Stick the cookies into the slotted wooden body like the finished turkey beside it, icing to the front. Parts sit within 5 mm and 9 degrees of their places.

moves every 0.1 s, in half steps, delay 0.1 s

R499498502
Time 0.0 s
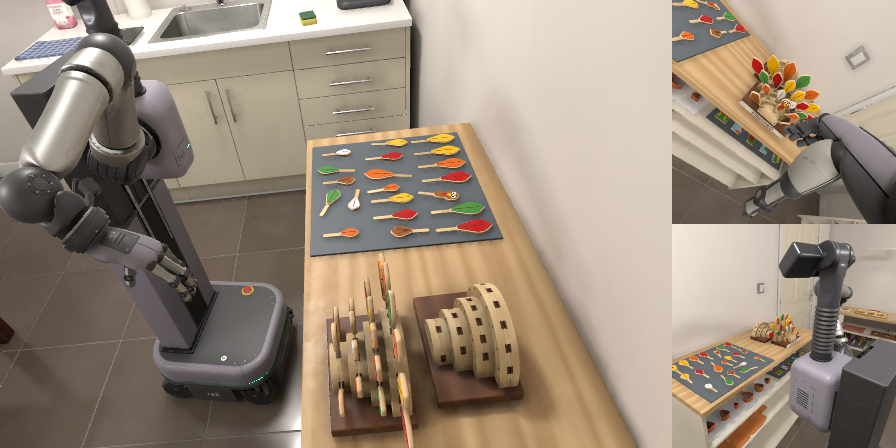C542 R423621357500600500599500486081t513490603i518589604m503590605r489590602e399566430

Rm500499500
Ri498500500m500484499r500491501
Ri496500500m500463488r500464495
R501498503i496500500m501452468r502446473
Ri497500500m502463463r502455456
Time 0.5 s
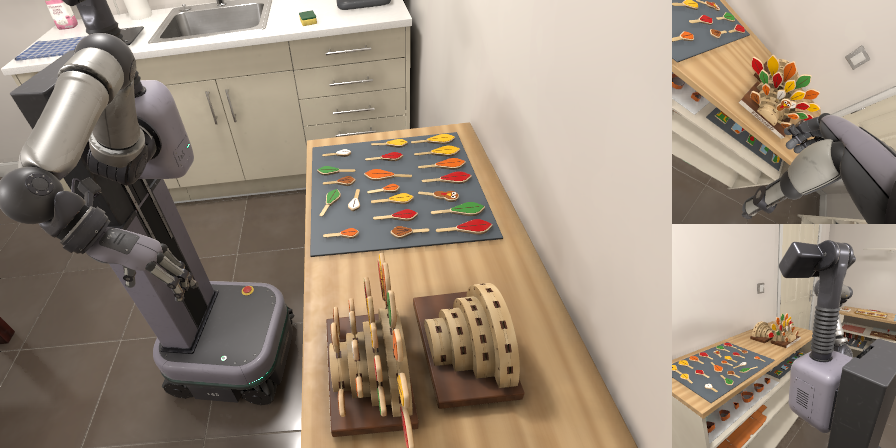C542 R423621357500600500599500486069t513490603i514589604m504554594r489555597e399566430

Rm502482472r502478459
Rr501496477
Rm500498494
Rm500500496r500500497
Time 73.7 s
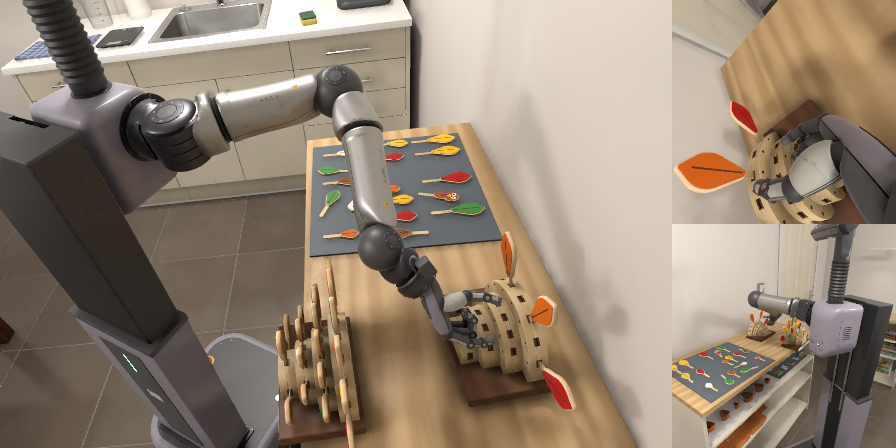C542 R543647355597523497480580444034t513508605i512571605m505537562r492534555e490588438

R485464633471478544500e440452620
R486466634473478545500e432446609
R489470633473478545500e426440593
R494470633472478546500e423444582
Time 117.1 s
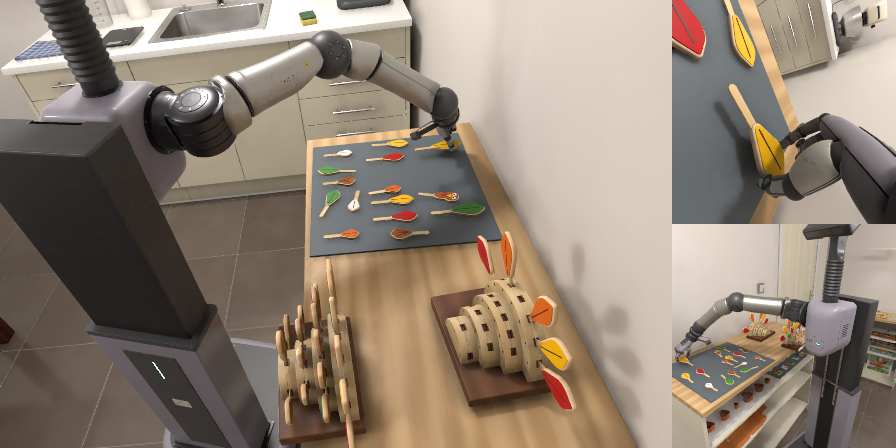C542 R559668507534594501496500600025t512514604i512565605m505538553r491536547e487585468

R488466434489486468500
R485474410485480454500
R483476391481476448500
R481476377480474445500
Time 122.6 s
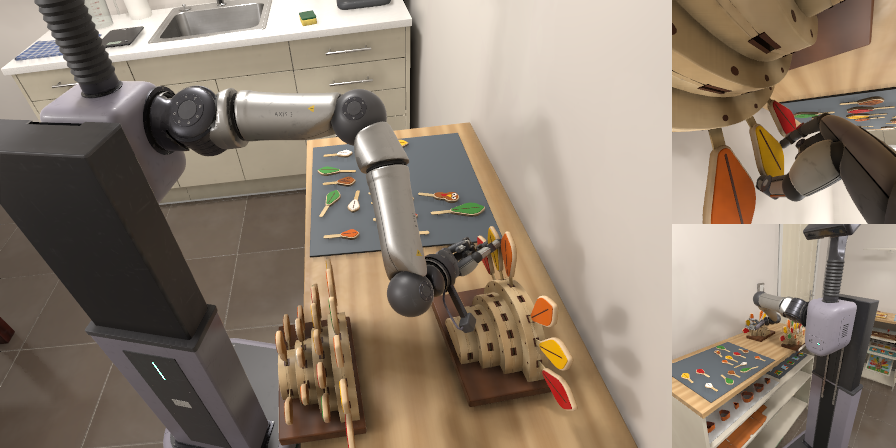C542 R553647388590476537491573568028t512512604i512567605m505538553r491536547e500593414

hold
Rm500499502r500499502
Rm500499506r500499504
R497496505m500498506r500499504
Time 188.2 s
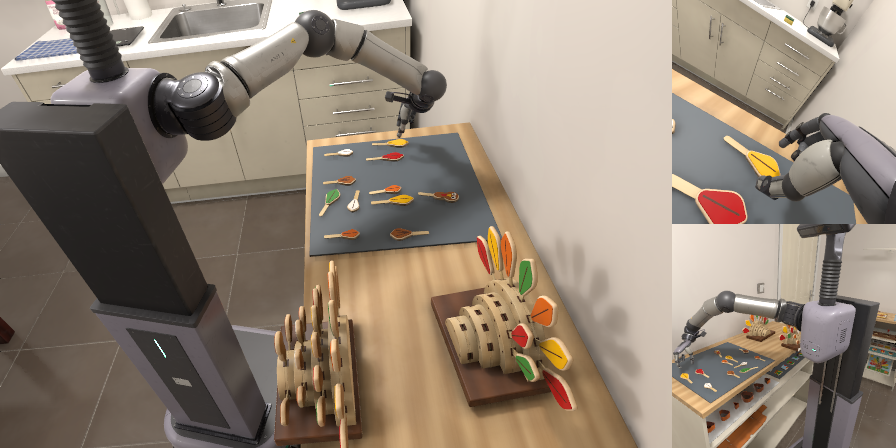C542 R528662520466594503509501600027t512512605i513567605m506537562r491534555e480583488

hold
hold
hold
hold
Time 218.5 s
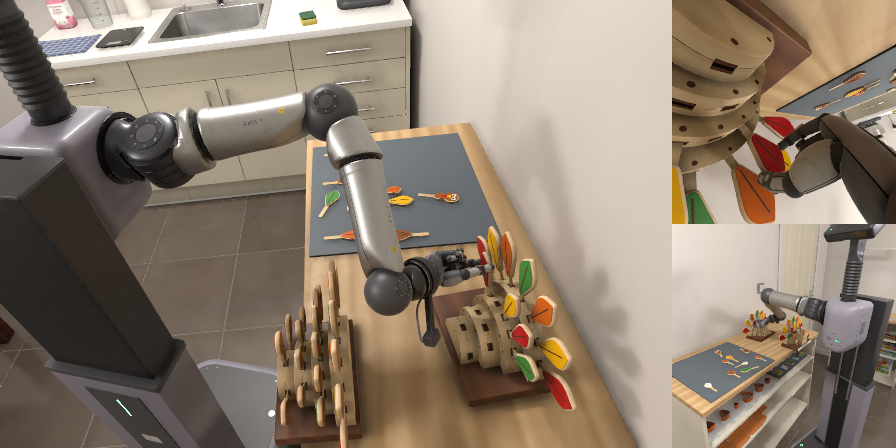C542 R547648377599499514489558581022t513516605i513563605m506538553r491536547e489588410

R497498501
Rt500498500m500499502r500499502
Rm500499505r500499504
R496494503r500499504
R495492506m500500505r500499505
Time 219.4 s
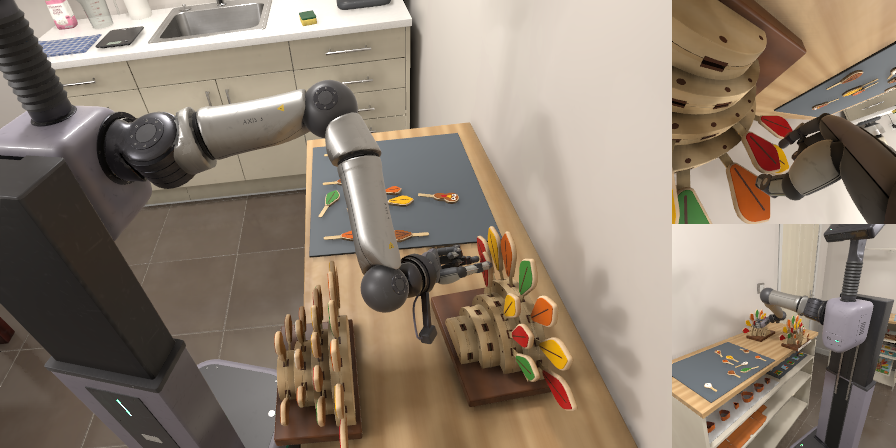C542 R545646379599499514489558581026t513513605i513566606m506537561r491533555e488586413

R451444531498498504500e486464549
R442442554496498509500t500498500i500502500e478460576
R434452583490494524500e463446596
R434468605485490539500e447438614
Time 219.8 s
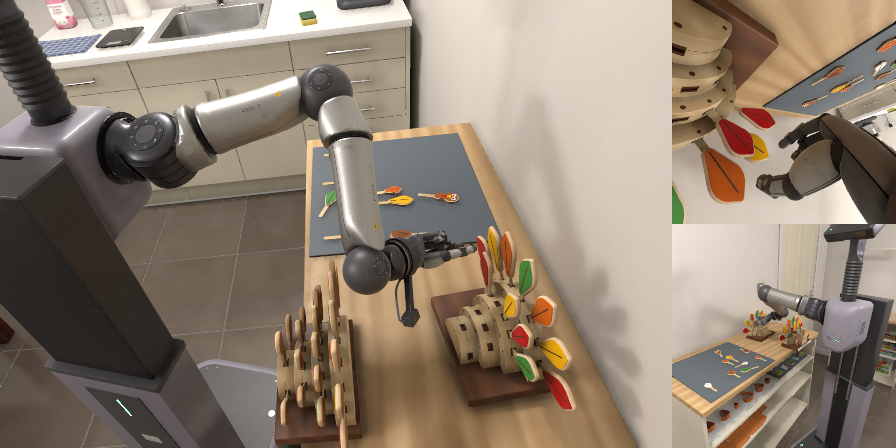C542 R537638384599503515487559580027t513512605i513566606m506537562r491533555e485580424

R434484619481488551500e432444622
R432494622481488555500
R430502622479488555500
R430506622479488555500
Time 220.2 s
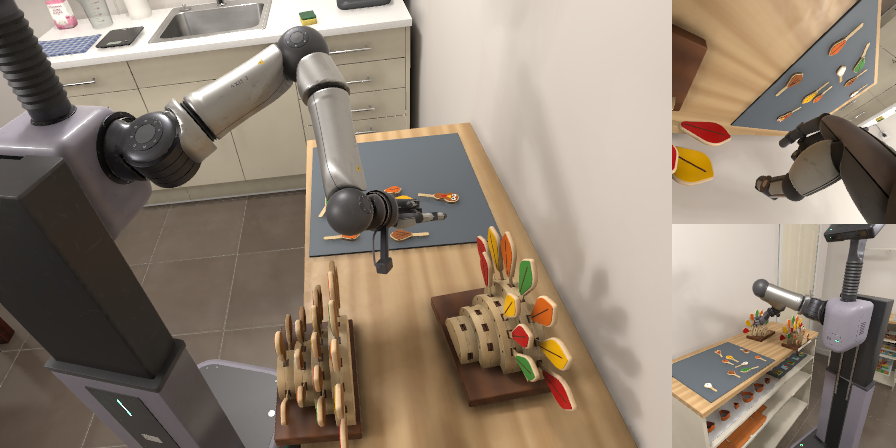C542 R526636403593530519466560573028t513511605i513567606m506537562r491533555e473572444

R428510621480488553500
R426510620481488551500
R425512619481488551500
R423514618481488551500
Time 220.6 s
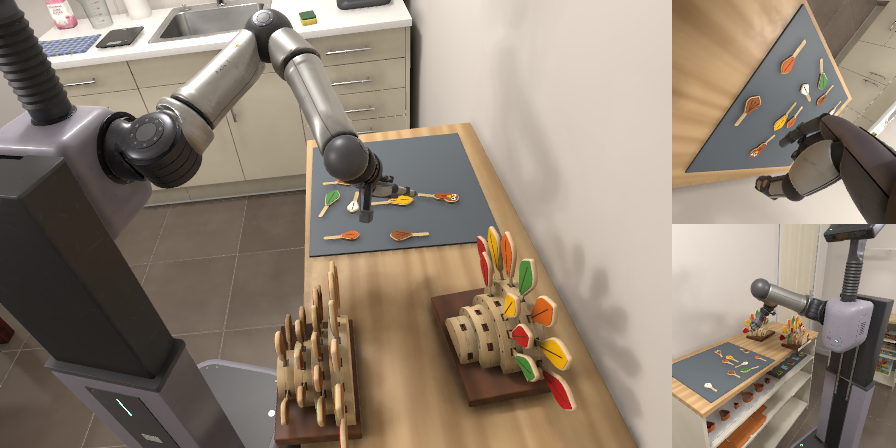C542 R515639422579558520445554563028t513511605i513567606m506537562r491533555e456571460

R423518618481488551500
R424520616481488551500
R424522616480488553500
R423524613479488555500
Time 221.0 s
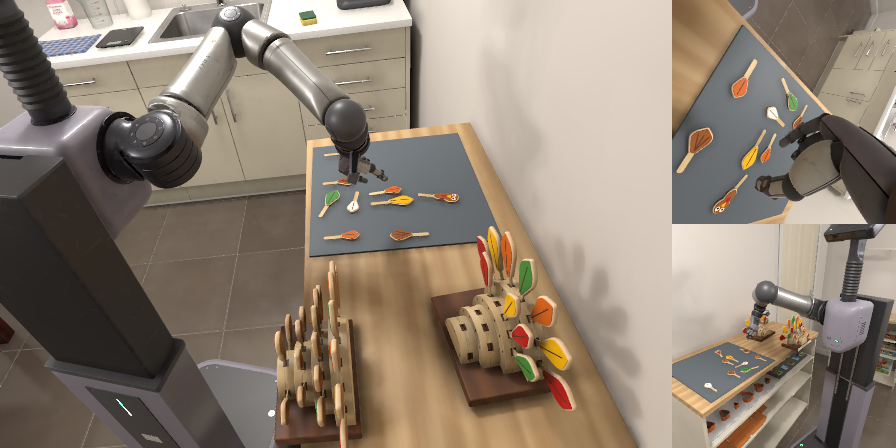C542 R502643441558580517427542554028t513511605i513567606m506537562r491533555e441572469

R425528610479488559500
R427534605478488561500
R435540595478486563500
R444550584477486560500
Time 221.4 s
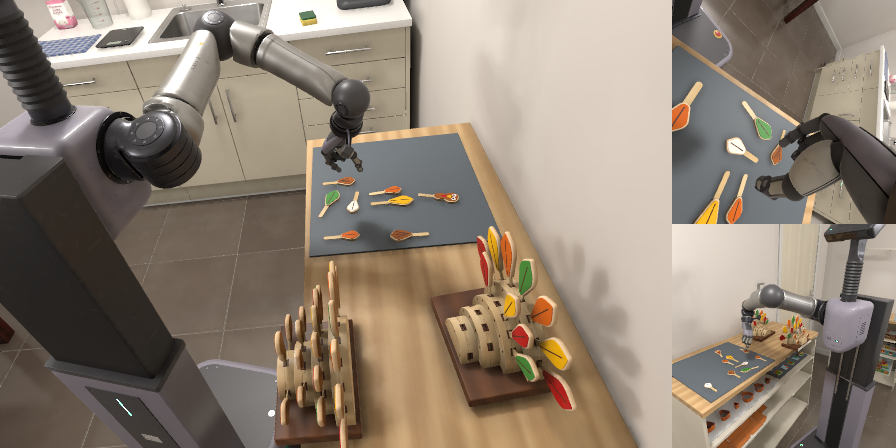C542 R489648459529595509413522545028t513511605i513567606m506537562r491533555e435576472

R456562565482488549500e537532498
R467572548487492534500e537536498
R478570529495496520500
R487560516
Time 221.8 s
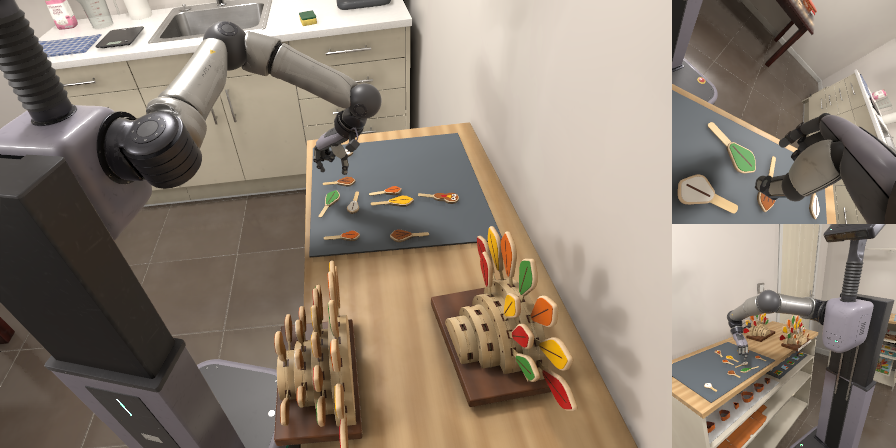C542 R482659469502600500407502537028t513511605i513567606m506537562r491533555e440581472

R493538505
hold
hold
R498500499
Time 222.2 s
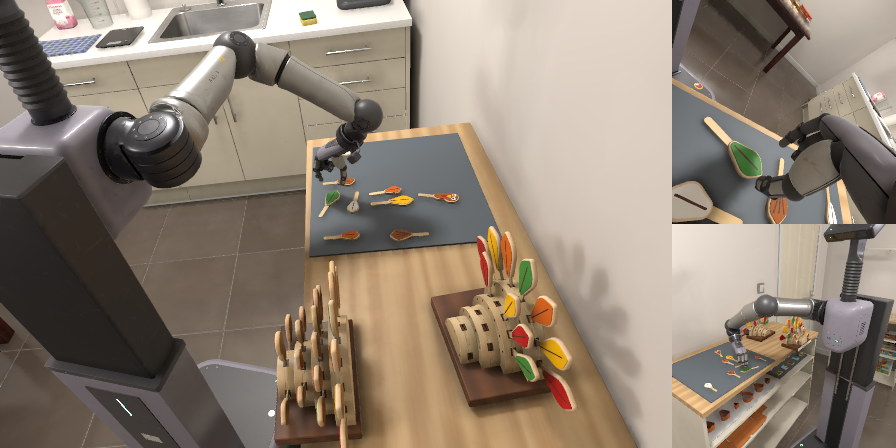C542 R481665470499600500407500537028t513511605i513567606m506537562r491533555e441584472

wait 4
R499498497
hold
hold
R497518492500502500500
R496536487501504498500
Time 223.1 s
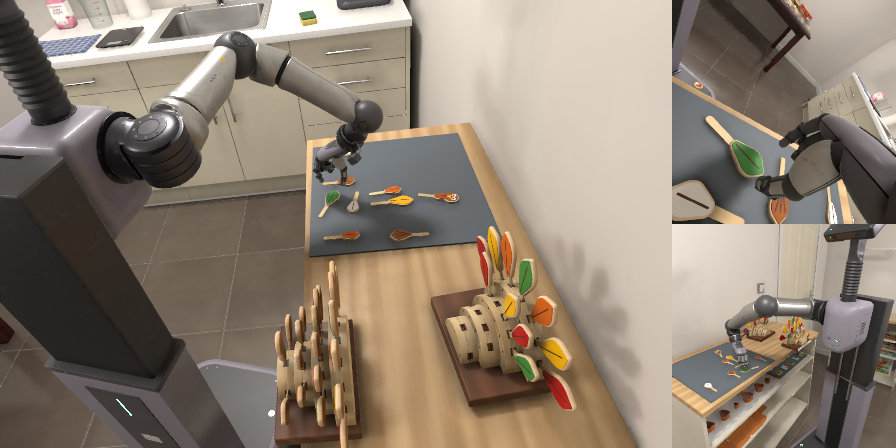C542 R481666470500600500407500537028t513511605i513567606m506537562r491533555e442585472

R496546487
R496544491
R497532496
R498522499
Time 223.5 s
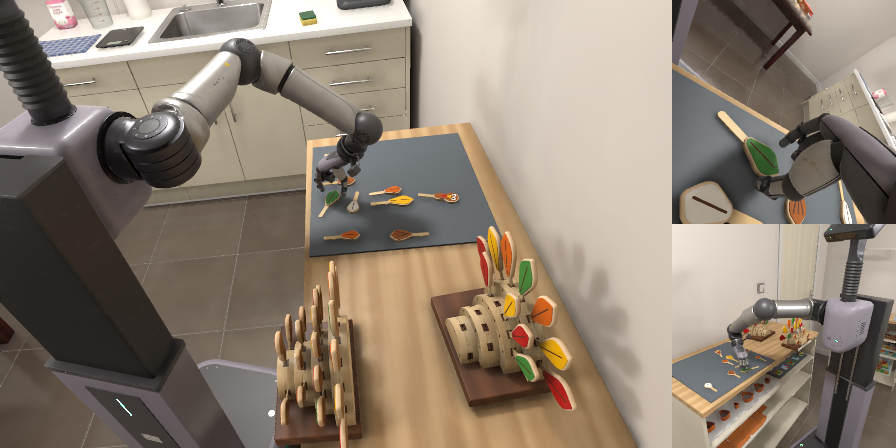C542 R481673469500600500408500539028t513511605i513567606m506537562r491533555e443589472

R498512499
R498506499
hold
R498500499
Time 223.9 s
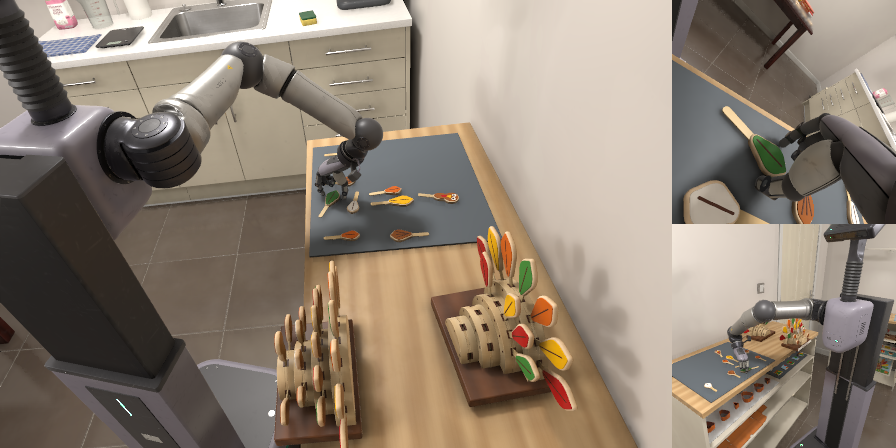C542 R481675469500600500408500539028t513511605i513567606m506537562r491533555e444590472

Rt500505500i500496500
Ri500495500
Rt500505500i500495500
Rt500505500i500495500
Rt500504500i500494500
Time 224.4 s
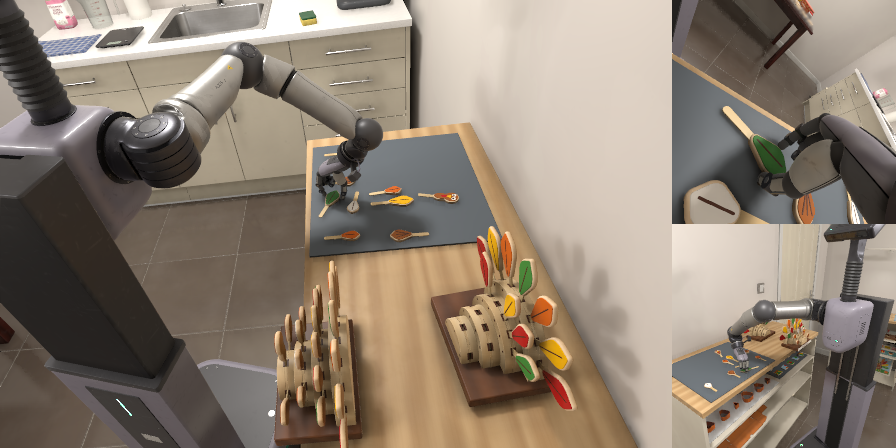C542 R481675469500600500408500539020t513517605i513562606m506537562r491533555e444590472

Rt500501500i500498500
Rt500504499i500494499
Rt500509498i501491498m500500497r500500498
Rt501512497i502488497
Rr500500497
Rt501512498i501488498m500500497
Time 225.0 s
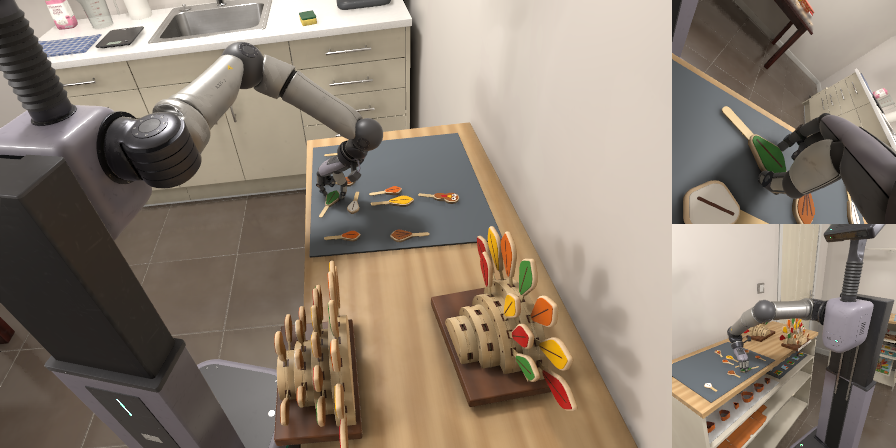C542 R481675469500600500408500539019t513517604i513560605m506537560r491533554e444590472

Rr500500498
Rm500500497r500500498
hold
Ri502488497m500500497r500500498
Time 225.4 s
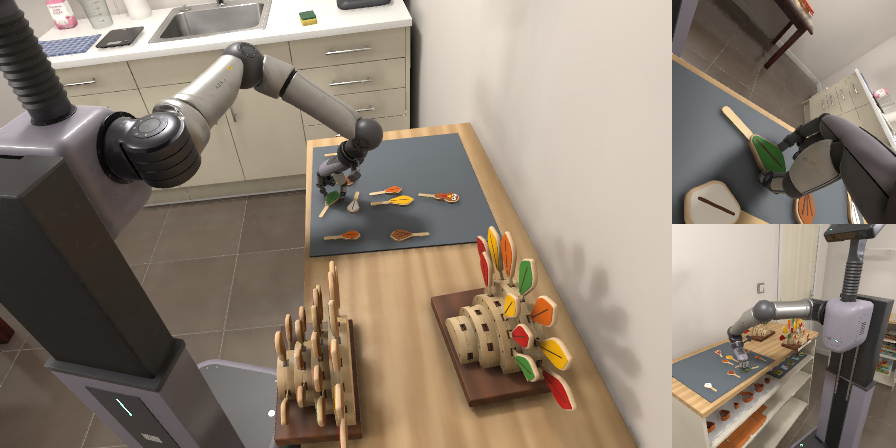C542 R481675468500600500408500539019t513517604i512560606m506537556r491533551e444590472

R498496499
R498490499m500500498r500501498
R498480499
R498470499m500501498r500501498
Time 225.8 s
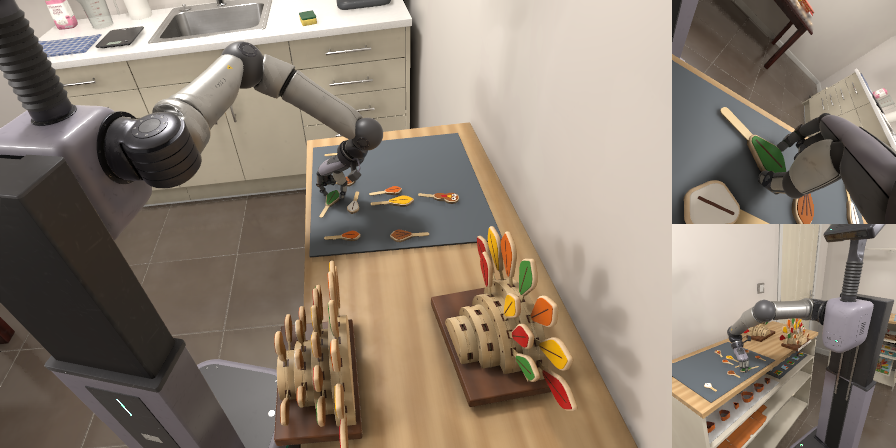C542 R481674469500600500408500539019t513517605i513560605m506537554r491534549e443589472

R498458499
R496450498
R501448489501500494500r500501499
R508452475503500481500
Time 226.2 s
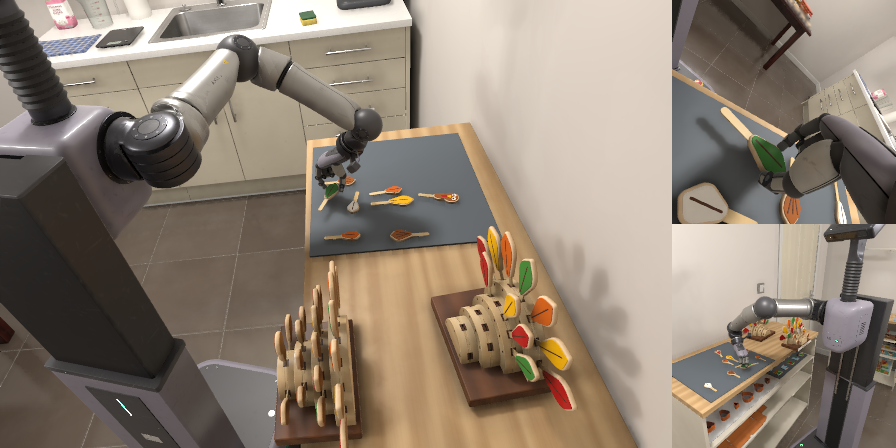C542 R481667468501600501408501539019t513517605i513560605m506538552r491535547e442585472

R517460457504500466500
R525464441506502452500
R534468428509500442500
R541468413510500436500
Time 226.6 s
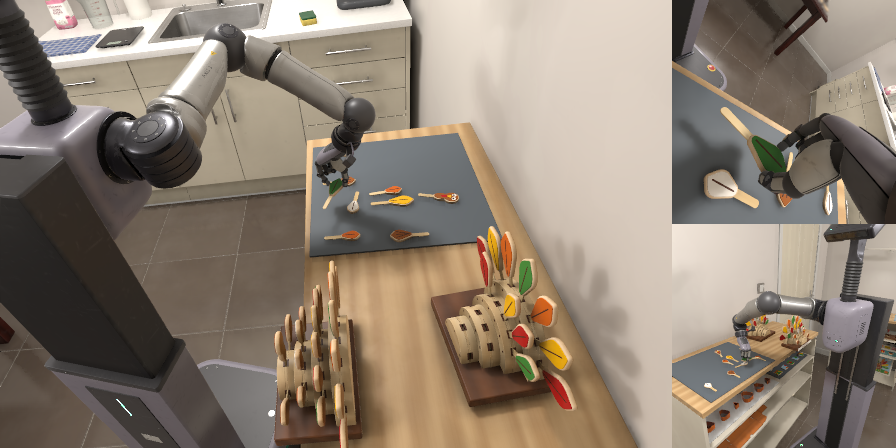C542 R486661460523597504410520540019t513517605i513560605m506538552r491536547e436579472

R551470403508500435500
R557470395508502435500e504494497
R562472390509502437500
R563474388509500437500
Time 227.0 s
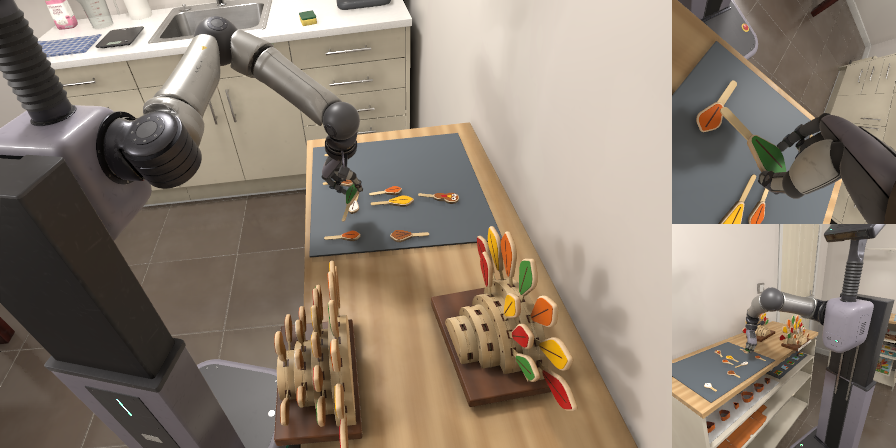C542 R496656445556582509423548542019t513517605i513560605m506538552r491536547e436577472

R567476388508500439500
R570478387507500441500
R572480388507500441500
R574484389507500441500
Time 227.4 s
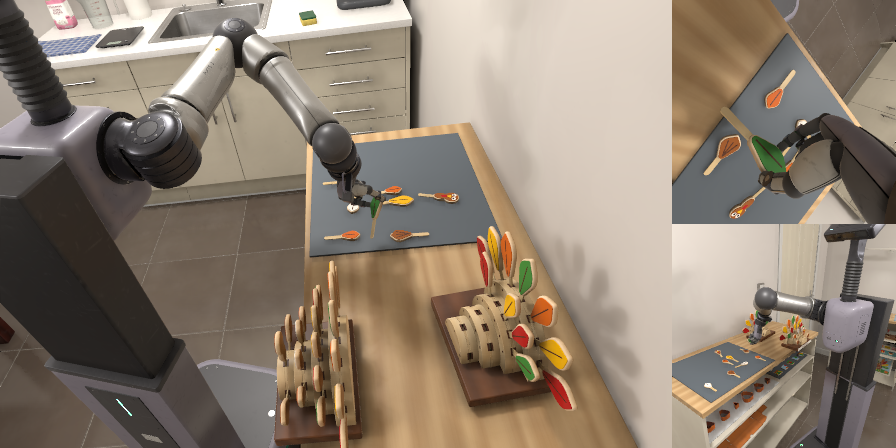C542 R508652427579559512442568545019t513517605i513560605m506538552r491536547e448578468

R577486391508502439500e609538443
R581490393508502439500
R586494396506502438500
R589498399507500437500
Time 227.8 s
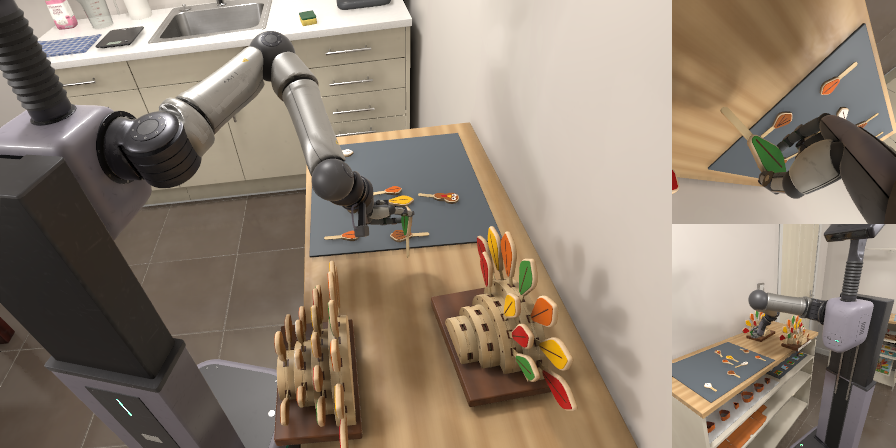C542 R522649410594530514467581549019t513517605i513560605m506538552r491536547e466585457

R589502408506500443500
R585506420506500456500
R577510436505500471500
R566512453
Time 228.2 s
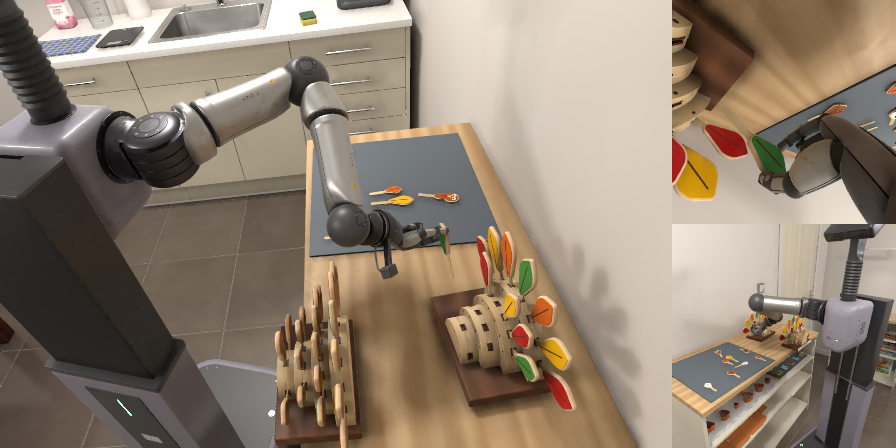C542 R536650396599503515489585552019t513517605i513560605m506538552r491536547e479591443

R554512469
R540512482
R526508493
R513504497
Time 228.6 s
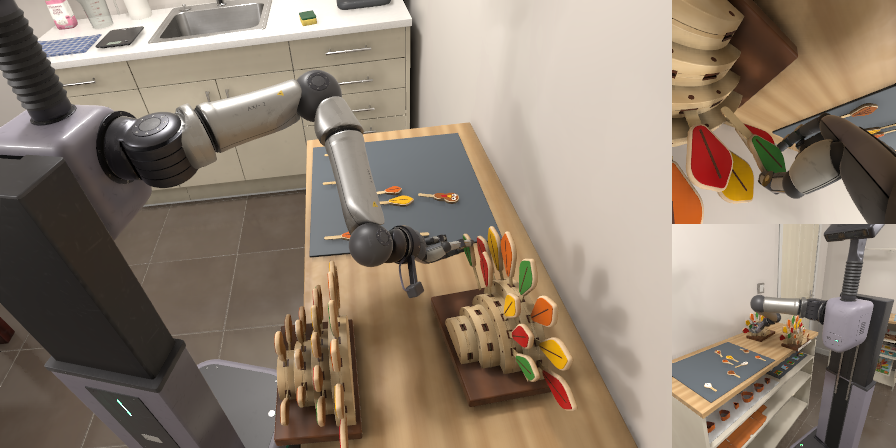C542 R544652392599500515492584553019t513517605i513560605m506538552r491536547e482594437

Rt502513498i501489498r500501500
hold
hold
hold
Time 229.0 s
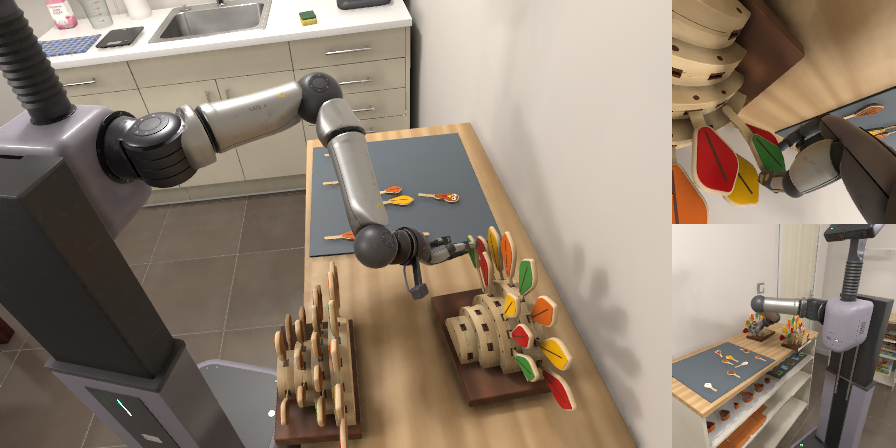C542 R545652392599500515492584553019t514518605i513561606m506538552r491536547e482594436

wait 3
R497500501496500498500
R499502497495500497500
R498504495
R500504491
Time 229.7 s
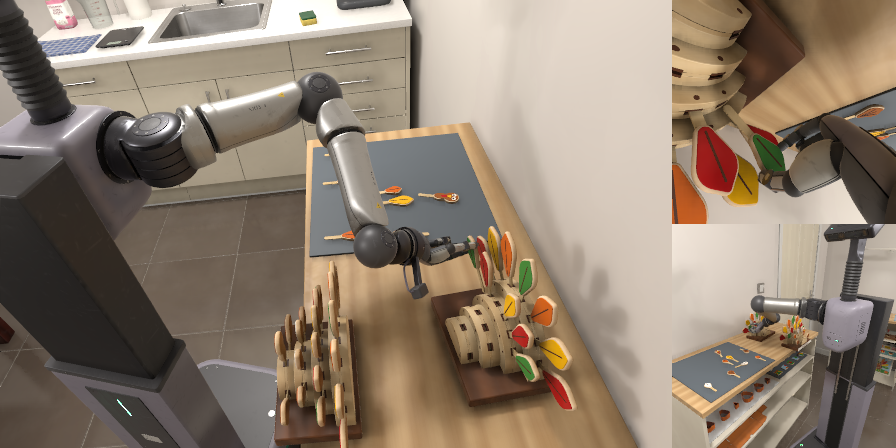C542 R545652391599500515492585551019t514518605i513561606m506538552r491536547e482594436

R499504493
hold
hold
Rt500512497i501488497
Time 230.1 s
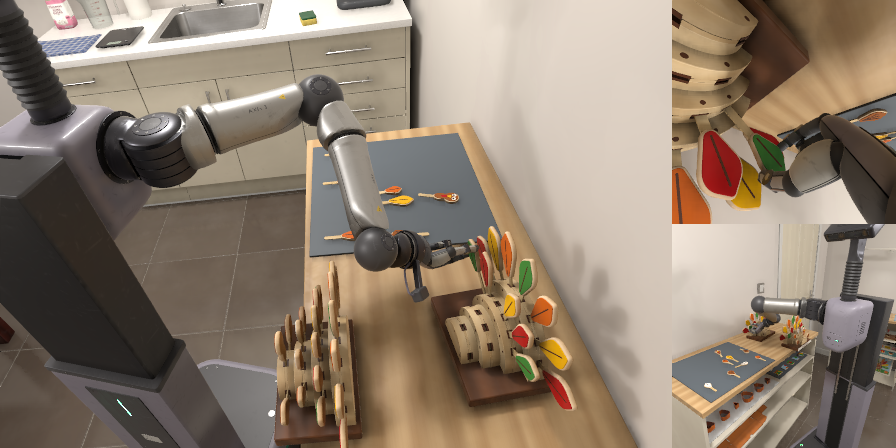C542 R545653390599500515493586551019t514518605i513561606m506538552r491536547e483595436

hold
hold
R500504491
R500508482
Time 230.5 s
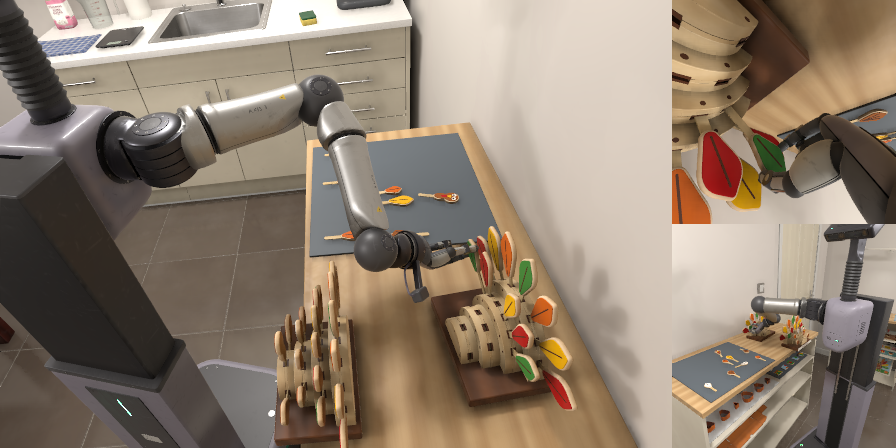C542 R545653390599500515493586551019t513518604i512561605m506538552r491536547e483595435

R502514474
R501516471
R500512478
R500508487t500509498i502491498
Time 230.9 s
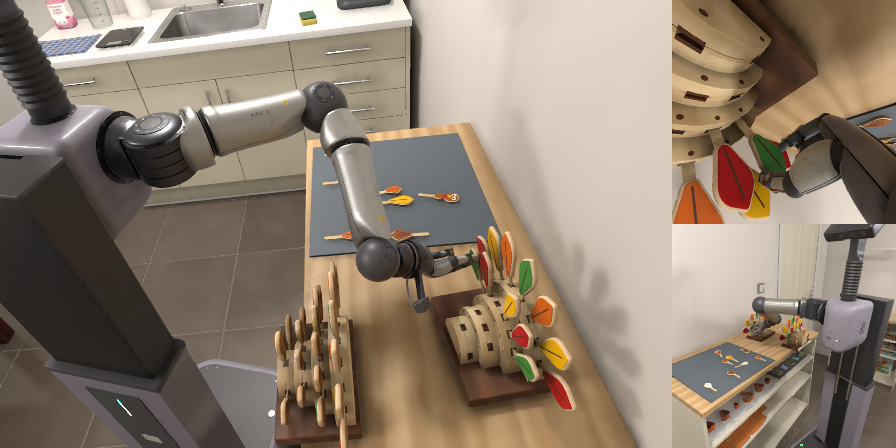C542 R546656386599500515493586551019t513518604i512561605m506538552r491536547e485597431

R498504495t500503500i501497500
R499502502t500499500i500501500
Rt500498500i499502500
R499500502t500497500i499503500
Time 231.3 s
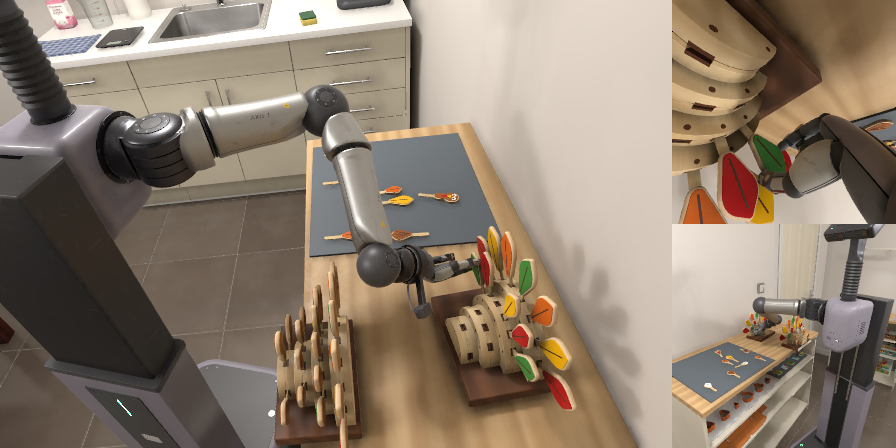C542 R546657385599500514493586551022t513516605i512563606m506538552r491536547e485597430

Rt500496500i500504500
Ri500503500
hold
R497498501t500499500m500499503r500499503
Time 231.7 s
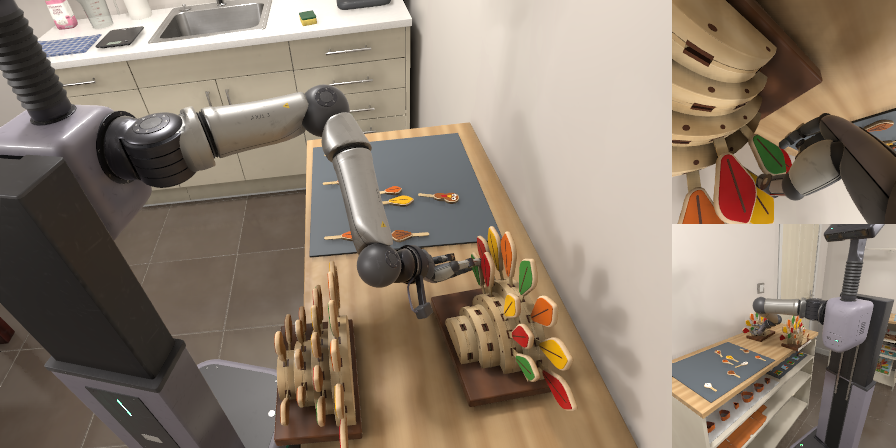C542 R546657385599500515493586551027t513513605i512566606m506538552r491536547e485597430

R496496504m500499505r500499504
R492494507r500499504e501490503
R486490511m500500505r500499504
R476486512i501500500m500500505r500499504
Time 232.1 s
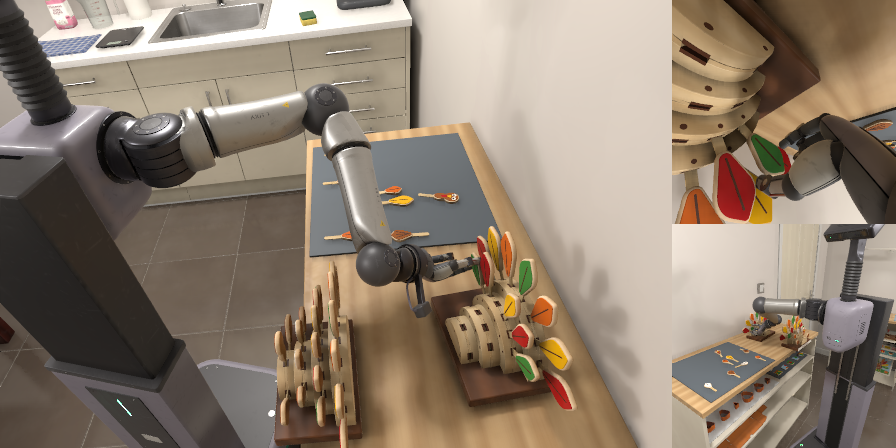C542 R545656386599500514493586551027t513512605i512566606m506537557r491535551e485596431

R469470513r500499504
R465456516499500502500m499500503
R466448528502504510500
R466448541505512521500
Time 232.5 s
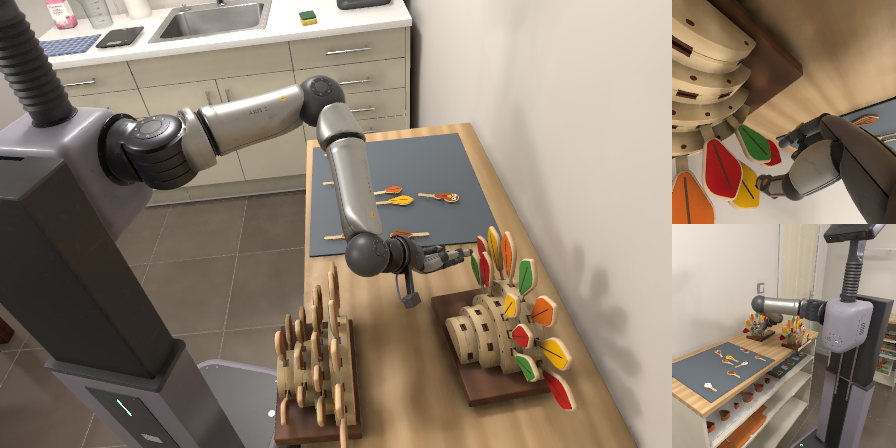C542 R540651389599501514492586551026t513512605i513566606m505537562r491534555e482594436

R473464549510520534500
R481482551513528545500
R487498552516532553500
R491506554517532555500
